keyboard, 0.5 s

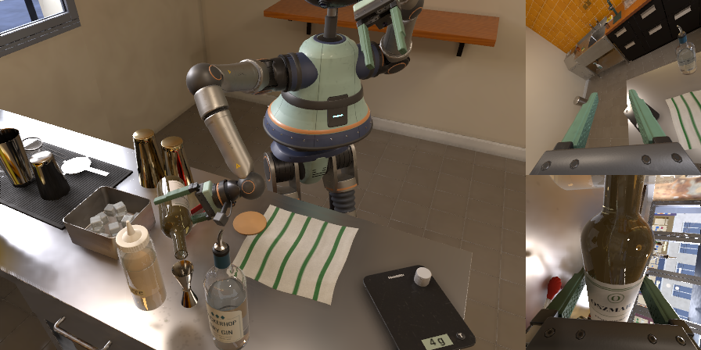R -252 701 760, -93 35 -1, -36 -93 3, 76. L 222 291 741, 1 47 -88, -78 56 29, 52. Camera 821, -1 61 79, 100 2 0

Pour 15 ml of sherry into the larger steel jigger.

R> x10
